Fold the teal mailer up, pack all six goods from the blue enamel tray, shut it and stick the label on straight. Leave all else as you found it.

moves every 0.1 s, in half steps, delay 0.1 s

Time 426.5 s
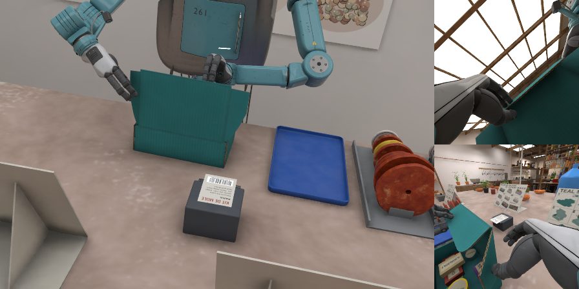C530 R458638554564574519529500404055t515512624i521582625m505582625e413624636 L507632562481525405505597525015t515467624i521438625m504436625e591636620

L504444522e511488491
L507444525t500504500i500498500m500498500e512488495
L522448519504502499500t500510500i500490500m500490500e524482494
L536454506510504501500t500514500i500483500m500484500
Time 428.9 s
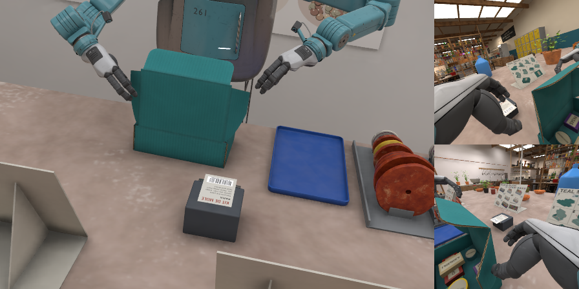C530 R458638554564574519529500404055t515512624i521582625m505582625e413624636 L543623544444583500542528586055t515488624i521418626m504419626e628584620

L474542476532520503500
L468540481532520503500
L462540487531518502500
L448542500525514501500
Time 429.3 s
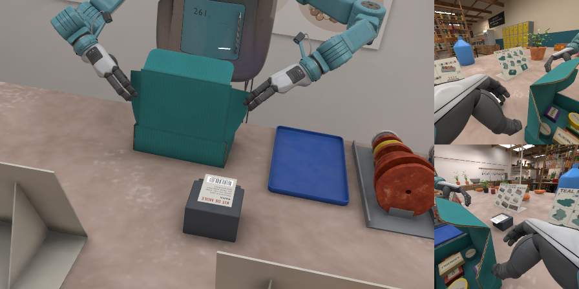C530 R458638554564574519529500404055t515512624i521582625m505582625e413624636 L537632540444578528554508584055t515488624i521418626m504419626e615591609

L441540510517510499500
L462526510
hold
L500500500
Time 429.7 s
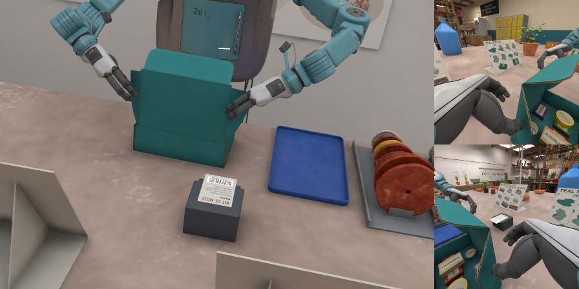C530 R458639554564574519529500404055t515512624i521582625m505582625e413624636 L528639541446574540559500581055t515488624i521418626m504419626e604595603

hold
hold
Le499512502
Le498526506
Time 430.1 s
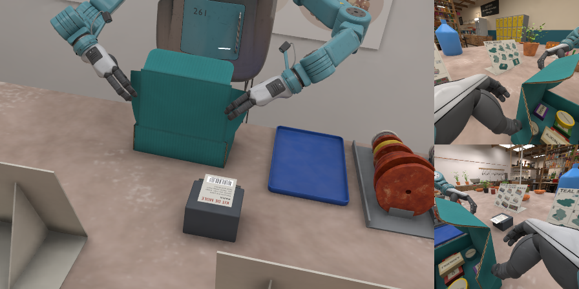C530 R458638554564574519529500404055t515512624i521582625m505582625e413624636 L528638541446575539559500581055t515488624i521418626m504419626e604595603

Le496534507
Le494534507
Le492534506
Le490534506
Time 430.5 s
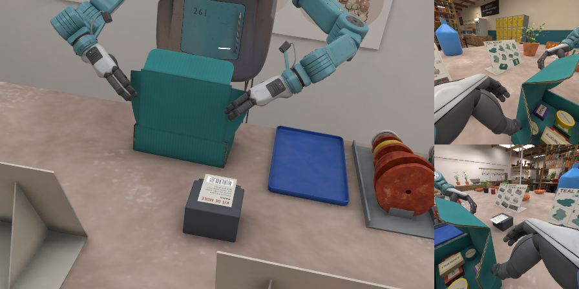C530 R458639554564574519529500404055t515512624i521582625m505582625e413624636 L528638541446575539559500581055t515488624i521418626m504419626e604602604

Le488534507
Le488528505
hold
hold
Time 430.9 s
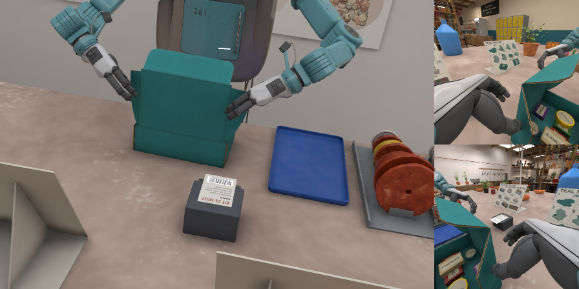C530 R458639554564574519529500404055t515512624i521582625m505582625e413624636 L528638541446575539559500581055t515488624i521418626m504419626e601608605

hold
R515496506503490497500 L488496511503512503500
R532492513504482495500 L476492520505522505500
R537490515502482494500 L471490521505524505500
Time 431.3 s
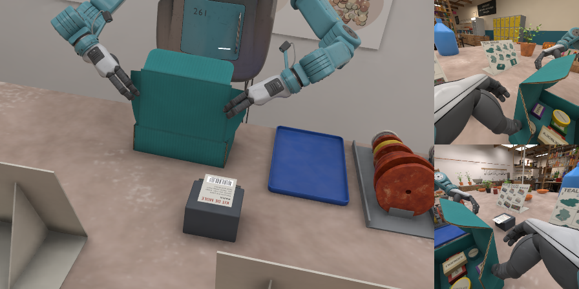C530 R460638555564573523534501406055t515512624i521582625m505582625e414624635 L527638543448573543564500577055t514488624i521418626m504419626e600609605

R535490514502486494500 L473490521505520505500
R534490512499492496500 L473490521501510504500
R530494511495498496500 L477494523496502505500t502500500
R522502525489498495500t502500501 L491502531492502508500
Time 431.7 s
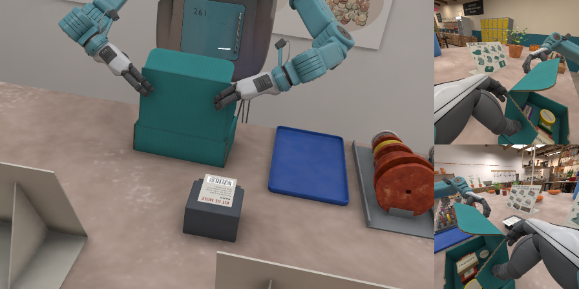C530 R467636558564571529541499409056t513511624i521582625m505582625e416624633 L521636548450571550572501570056t513489624i521418626m504419626e595609603

R512510539484498491500t503501501 L503510540488502513500t503498501
R506514543482498491500 L508514544487502515500
R506518543482496491500t503502500 L511518543487504515500t503498501
R507522541482496491500 L509522540487504515500t503498500
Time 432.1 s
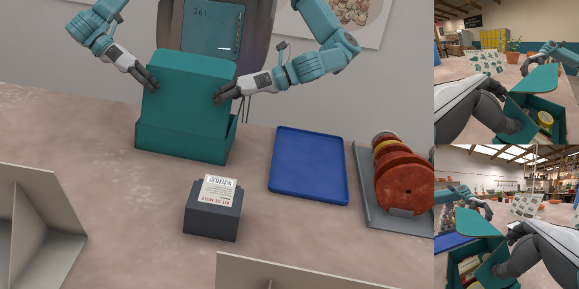C530 R470638566568570521543486411056t515511625i521582625m505582625e415631641 L521638556445570545572514568055t514489625i521418626m504419626e602615609

R508526540484496491500 L510524538487504515500
R506528539486496492500t502501500 L510528538490502514500
R504532537490498493500 L509532534493502510500
R502534530490500493500 L508536529493502509500i500501499
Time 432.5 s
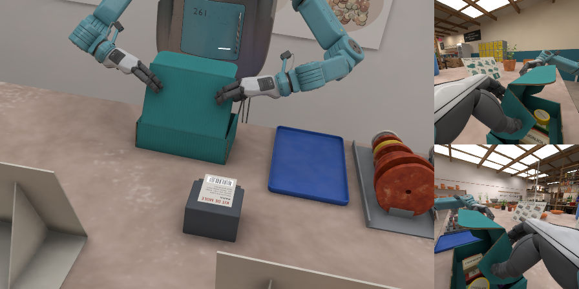C530 R471643574572568515544473414055t516512625i521583625m505582625e414639652 L523643564439568540572527564054t516487625i521418626m504419626e609622617

R501538527491500495500t500501500 L509538526493500509500t501500499
R500542523493498496500 L510540522494502507500t500500499
R499542518496492499500 L508544517497506503500
R499544510505486504500i500498500 L502546509503514497500e483504493
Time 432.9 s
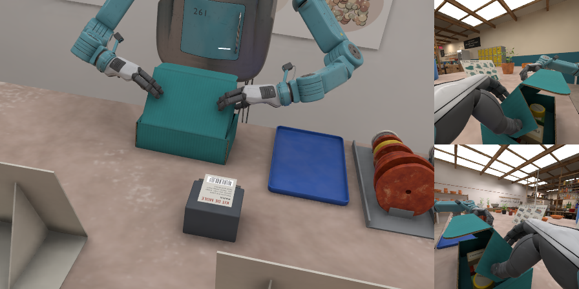C530 R471651579574566511543466417056t516512625i521583625m505583625e415644661 L525651569436567538571534561056t516488624i521418625m504418626e611627624

R501540502513484506500t499500500m499499500 L499540502510516488500
R494504492520492512500m499498500 L503504490514510481500t499500500m500502499
R488466484523500515500i500501500 L507466481517500478500
R484446475524500517500i500501500 L506446471518500474500t499501501
